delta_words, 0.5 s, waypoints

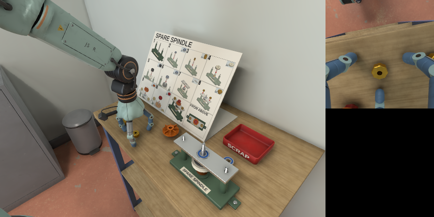R -138 468 499, -1 100 0, 2 0 100, 85, tips 0 -51 147, 44 25 146, -44 25 146. Base. Camera 486, -5 59 80, 100 9 0

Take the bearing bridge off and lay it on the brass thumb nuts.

R right 20 up 50 near 20 cw 7 open 1t500500500i501500500m500500500 B500500500
